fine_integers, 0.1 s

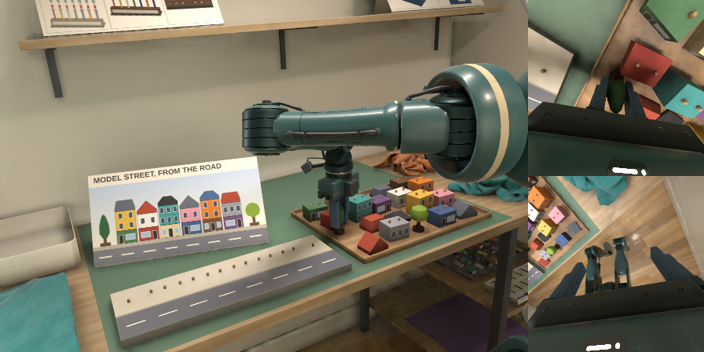R 346 -262 1098, 1 12 -99, -12 -99 -12, 110. L 399 304 819, -1 0 -100, 59 -80 -1, 26. Base. Camera -556 619 1290, 94 -13 -32, -16 -98 -7
34645,-26180,109802,-30141,1789,21,11000,39860,30400,81906,-29774,-9819,99,2619,0,0,0

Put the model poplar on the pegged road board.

34646,-26179,109804,-30142,1787,20,11000,39860,30401,83307,-29731,-9948,100,0,0,4,1
